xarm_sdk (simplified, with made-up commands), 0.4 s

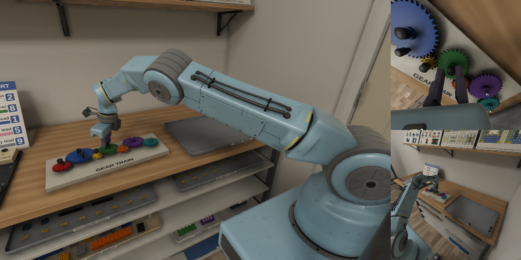R 674 394 69, 11 17 -98, 83 -56 0, 21. Camera -67 413 455, 79 -42 -45, -47 -88 1
arm.set_servo_cartesian([673.5, 393.9, 68.9, 179.9, -11.5, 55.9])
arm.set_gripper_position(251)

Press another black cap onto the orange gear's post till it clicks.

arm.set_servo_cartesian([674.2, 393.1, 66.3, 180.0, -11.5, 55.9])
arm.set_gripper_position(352)
